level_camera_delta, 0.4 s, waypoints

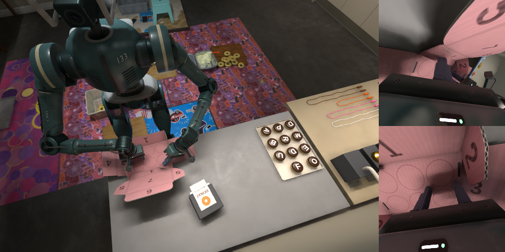R -298 932 307, 0 100 0, -94 0 -34, 53. L -142 899 276, -61 67 -41, -56 -74 -37, 0. Base. Camera 946, -2 88 48, 100 2 0

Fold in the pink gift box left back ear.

R499515501501500500501 L492513485500498500500 B500500500
